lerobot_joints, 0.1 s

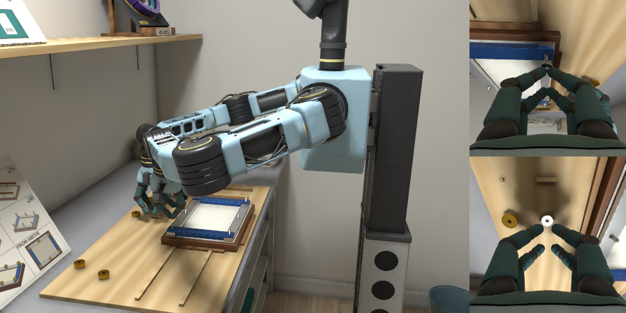R joints 72 3 -84 53 -106 81 49, 552 -1 876, 1 5 -100, -100 0 -1, 11, tips 19 -13 132, 19 13 131, -19 13 131, -19 -13 131. L joints 72 47 -85 106 -93 66 58, 454 91 923, 2 -37 -93, 100 2 1, 1, tips 18 7 131, 19 -10 132, -19 -6 131, -19 5 132. Torso joints 734. Base. Camera 56 1143 1403, 20 -94 -29, -98 -21 0
{"right_j1.pos": 72.0, "right_j2.pos": 3.3, "right_j3.pos": -83.7, "right_j4.pos": 53.1, "right_j5.pos": -106.2, "right_j6.pos": 81.0, "right_j7.pos": 49.4, "right_grip.pos": 9, "right_thumb_x.pos": 18.6, "right_thumb_y.pos": -13.4, "right_thumb_z.pos": 131.6, "right_index_x.pos": 18.6, "right_index_y.pos": 13.3, "right_index_z.pos": 131.3, "right_middle_x.pos": -18.6, "right_middle_y.pos": 13.2, "right_middle_z.pos": 131.0, "right_ring_x.pos": -18.6, "right_ring_y.pos": -12.9, "right_ring_z.pos": 131.1, "left_j1.pos": 72.0, "left_j2.pos": 47.0, "left_j3.pos": -85.2, "left_j4.pos": 106.1, "left_j5.pos": -93.4, "left_j6.pos": 66.2, "left_j7.pos": 57.7, "left_grip.pos": 1, "left_thumb_x.pos": 18.4, "left_thumb_y.pos": 7.3, "left_thumb_z.pos": 131.3, "left_index_x.pos": 18.6, "left_index_y.pos": -9.7, "left_index_z.pos": 132.0, "left_middle_x.pos": -18.6, "left_middle_y.pos": -6.0, "left_middle_z.pos": 131.3, "left_ring_x.pos": -18.6, "left_ring_y.pos": 5.0, "left_ring_z.pos": 131.7, "t1.pos": 734.4, "forward.pos": 0.0, "left.pos": 0.0, "turn_left.pos": 0.0}

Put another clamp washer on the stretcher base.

{"right_j1.pos": 72.0, "right_j2.pos": 3.3, "right_j3.pos": -83.7, "right_j4.pos": 53.2, "right_j5.pos": -106.2, "right_j6.pos": 81.0, "right_j7.pos": 49.4, "right_grip.pos": 10, "right_thumb_x.pos": 18.6, "right_thumb_y.pos": -13.3, "right_thumb_z.pos": 131.8, "right_index_x.pos": 18.6, "right_index_y.pos": 13.5, "right_index_z.pos": 131.4, "right_middle_x.pos": -18.6, "right_middle_y.pos": 13.5, "right_middle_z.pos": 131.5, "right_ring_x.pos": -18.6, "right_ring_y.pos": -13.2, "right_ring_z.pos": 131.5, "left_j1.pos": 71.3, "left_j2.pos": 46.6, "left_j3.pos": -85.5, "left_j4.pos": 106.1, "left_j5.pos": -93.4, "left_j6.pos": 65.9, "left_j7.pos": 56.7, "left_grip.pos": 0, "left_thumb_x.pos": 18.4, "left_thumb_y.pos": 1.3, "left_thumb_z.pos": 128.8, "left_index_x.pos": 18.6, "left_index_y.pos": 0.3, "left_index_z.pos": 127.5, "left_middle_x.pos": -18.6, "left_middle_y.pos": 2.5, "left_middle_z.pos": 127.3, "left_ring_x.pos": -18.6, "left_ring_y.pos": -3.5, "left_ring_z.pos": 127.2, "t1.pos": 734.4, "forward.pos": 0.0, "left.pos": -0.1, "turn_left.pos": 0.0}
